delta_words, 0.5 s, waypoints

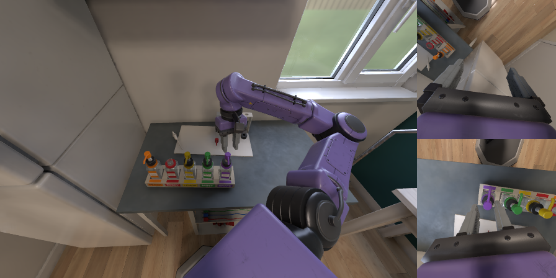R 80 395 340, 6 98 -20, -95 0 -30, 34. L -399 115 26, 0 100 0, -79 0 -61, 94. Base. Head -38 46. Camera 649, 0 72 69, 100 0 0

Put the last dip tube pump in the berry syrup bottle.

R up 3 tipaway 0 B500500501
